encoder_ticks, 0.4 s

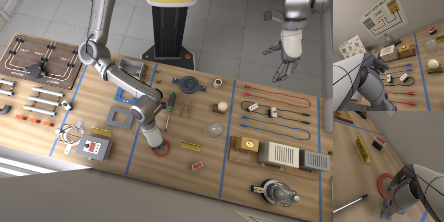R joints 56 29 -53 83 39 -65 38, 775 -76 857, 0 0 -100, 94 35 0, 12, tips 16 31 122, 18 71 124, 7 47 80, -11 43 71. L joints 111 102 -103 122 -103 64 -118, 512 379 1080, 0 0 -100, -97 -26 0, 104, tips 9 10 133, 25 -112 135, 6 -113 135, -11 -113 131. Torso joints 696. Base. Camera 865 -52 1675, -27 2 -96, 2 100 2
2686,2380,1444,2988,2495,1309,2480,12,16,31,122,18,71,124,7,47,80,-11,43,71,3312,3205,872,3441,875,2776,708,104,9,10,133,25,-112,135,6,-113,135,-11,-113,131,696,0,0,2048

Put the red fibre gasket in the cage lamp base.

2682,2377,1441,2981,2490,1315,2479,12,16,31,122,17,71,124,7,47,80,-11,43,71,3312,3203,872,3440,875,2775,708,104,9,10,133,25,-112,135,6,-113,135,-11,-113,131,696,0,0,2048
